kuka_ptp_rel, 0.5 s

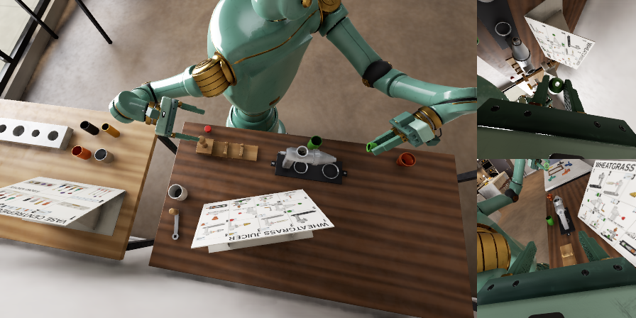R joints -43 33 105 137 -70 111 -63, 184 -370 310, 62 67 -41, 69 -71 -15, 80. L joints 80 5 -21 66 133 -125 -58, 567 2 322, -15 -86 -50, 50 -50 71, 27. Torso joints 297. Base. Camera 529 -419 949, -26 13 -96, 59 81 -5

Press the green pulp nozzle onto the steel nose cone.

R: PTP_REL {A1 0.00, A2 0.05, A3 0.10, A4 -0.05, A5 0.06, A6 0.03, A7 0.04}
L: PTP_REL {A1 -15.07, A2 -1.04, A3 2.70, A4 5.42, A5 -9.01, A6 2.35, A7 -9.87}
L: GRIP(17.3)
